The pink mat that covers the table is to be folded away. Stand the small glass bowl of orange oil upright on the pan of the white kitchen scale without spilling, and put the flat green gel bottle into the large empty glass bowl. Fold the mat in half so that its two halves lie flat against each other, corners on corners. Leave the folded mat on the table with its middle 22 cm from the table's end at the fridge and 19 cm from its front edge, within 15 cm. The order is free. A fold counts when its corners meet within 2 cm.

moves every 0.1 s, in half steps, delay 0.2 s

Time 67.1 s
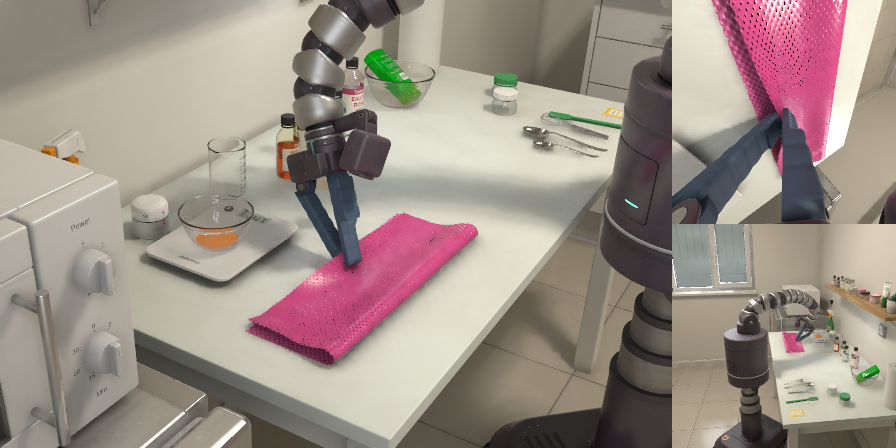C529 R513687552523585453574453451002e537579598

hold
hold
R503498497
hold
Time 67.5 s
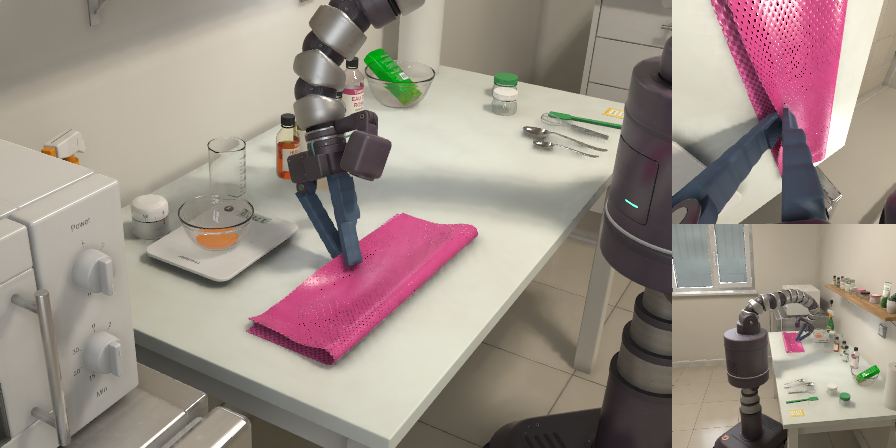C529 R513687551523585453574453451002e537579598

R503498497
R501498498
hold
hold
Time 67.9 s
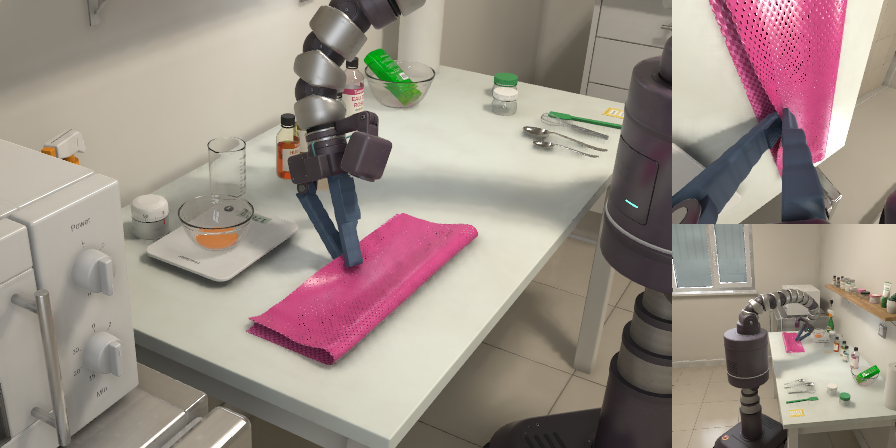C529 R513687551523585453574453451002e537579598

hold
R499498498
R497500495
R496500493
R497500495500500500512
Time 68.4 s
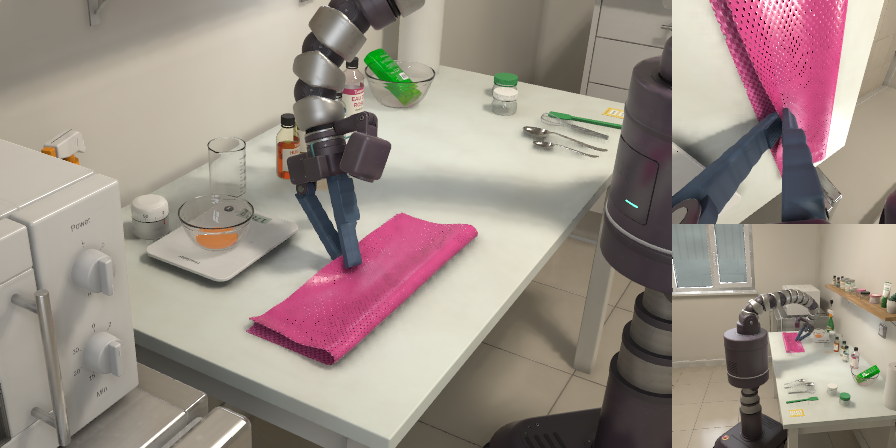C529 R512688551523585453574453451002e537580598

hold
R499496498
hold
R499494498501500502503
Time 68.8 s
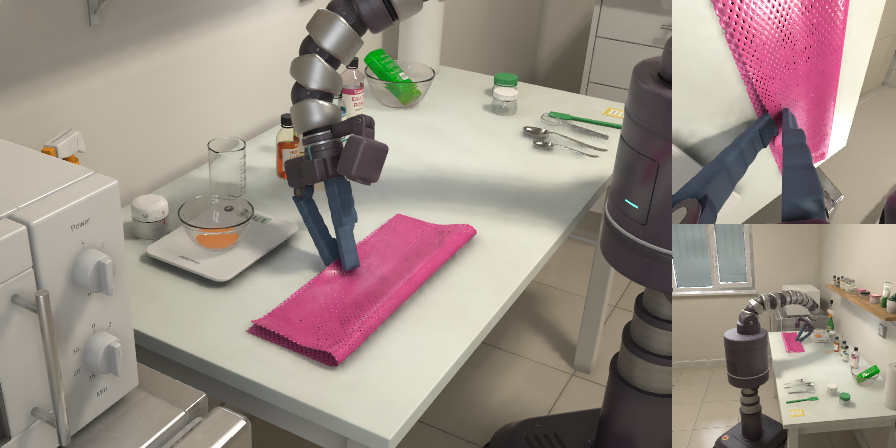C529 R512688550524585453574453451013e536582597

R496486501503500505500
R491478504507500511508
R489464507511500518500
R489452507517500525513
